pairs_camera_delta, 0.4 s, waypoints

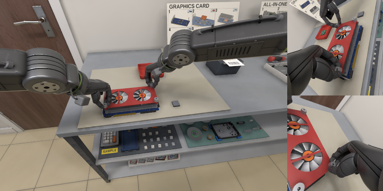R 35 -44 499, 1 72 69, -59 -55 59, 7, tips 13 30 104, 20 50 105, 5 50 105, -8 35 48, -18 34 44. L -133 29 424, -1 73 69, -52 58 -62, 7, tips 11 -30 105, 20 -49 106, 5 -50 105, -8 -35 48, -18 -34 44. Base. Camera 386, 0 -71 -71

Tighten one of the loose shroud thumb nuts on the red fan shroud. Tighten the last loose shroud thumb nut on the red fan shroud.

R: position x=-1 y=-1 z=+0 rotation rx=+1.2 ry=+40.2 rz=+40.3 grip=-7 thumb thumb_x=+2 thumb_y=+12 thumb_z=-4 index index_x=-1 index_y=-6 index_z=-2 middle middle_x=+0 middle_y=-6 middle_z=-2 ring ring_x=+0 ring_y=+0 ring_z=+0 little little_x=+0 little_y=+1 little_z=-1 | L: position x=-1 y=-1 z=+0 rotation rx=+0.7 ry=+40.7 rz=+39.0 grip=-7 thumb thumb_x=+4 thumb_y=-15 thumb_z=-5 index index_x=-2 index_y=+9 index_z=-3 middle middle_x=+0 middle_y=+8 middle_z=-3 ring ring_x=+0 ring_y=-1 ring_z=-1 little little_x=+0 little_y=-1 little_z=-1 | base forward=+0 left=+0 turn_left=+0.0
